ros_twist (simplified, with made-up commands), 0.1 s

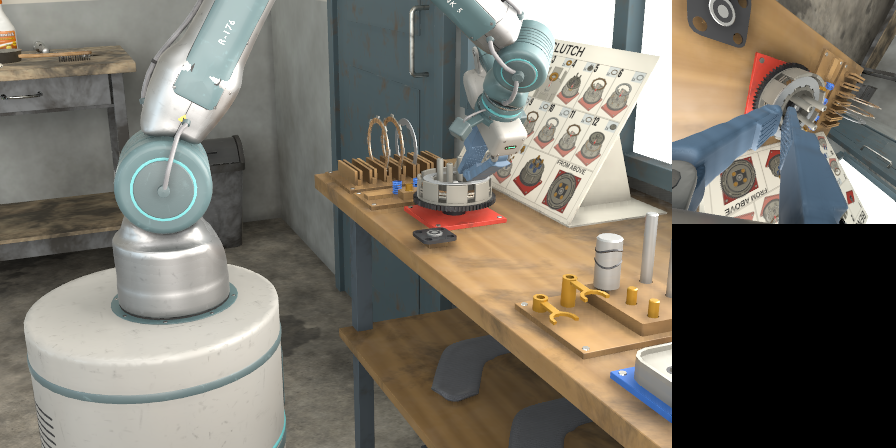R 534 -11 90, 12 60 -79, 14 78 61, 5. Base. Camera -291 -1059 437, 46 83 -31, 87 -49 -3

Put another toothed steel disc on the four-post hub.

twist: {linear: {x: 0.013, y: 0.006, z: 0.010}, angular: {x: -1.11, y: 0.14, z: 0.01}}
gripper: {position: 0.007}
cmd_vel: {linear: {x: 0.000, y: 0.000}, angular: {z: 0.00}}
